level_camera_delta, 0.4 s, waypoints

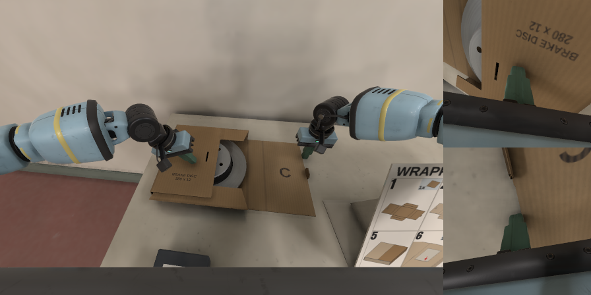R 315 525 403, 1 100 0, -99 1 11, 0. L -96 465 338, 43 89 14, -90 42 9, 0. Base. Head 0 50. Camera 538, 0 77 64, 100 0 0

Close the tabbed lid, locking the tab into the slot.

R494477500500500502501 L500503500500500500501 B500500500
